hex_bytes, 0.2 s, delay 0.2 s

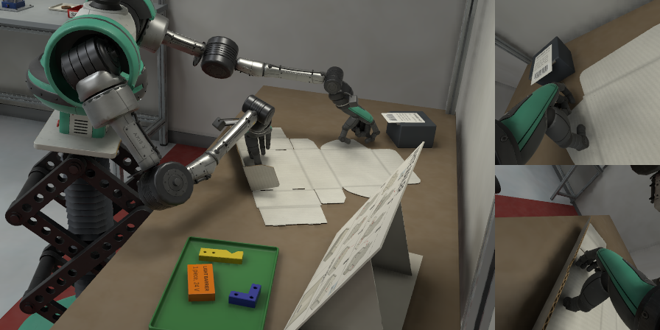R 54 731 1513, 18 98 5, -15 -2 99, 70, tips 15 4 124, 20 88 125, 4 90 125, -12 90 121, -28 92 108. L 357 739 1669, -6 100 -1, -96 -7 -29, 30, tips 16 -16 107, 16 -78 108, 6 -44 74, -10 -40 66, -22 -39 60. Base. Camera 748, 2 44 90, 100 -4 0

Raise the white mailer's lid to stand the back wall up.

8008008008008008003B180080080080280C8008008008008008008008008008007FC808822800800800AFA800800800800800800800800800800800800800800800800800800
